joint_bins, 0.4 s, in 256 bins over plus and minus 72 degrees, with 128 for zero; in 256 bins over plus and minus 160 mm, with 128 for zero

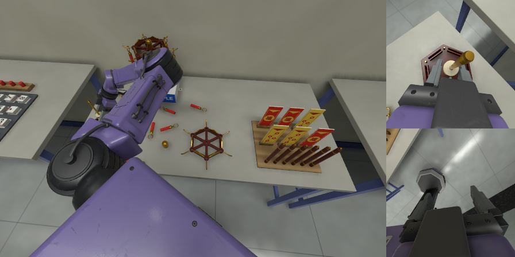R joints 133 100 76 125 -7 -161 101, 330 -420 353, 0 0 -100, 0 -100 0, 94. L joints 94 12 -60 89 51 -57 106, 205 669 101, -61 22 -76, 34 94 0, 41. Torso joints 807. Base. Head 37 57. Camera 106 42 709, 43 33 -84, 61 -80 0

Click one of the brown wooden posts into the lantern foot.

128 128 128 128 128 128 128 255 130 126 127 129 128 126 130 152 128 128 128 128 128 128
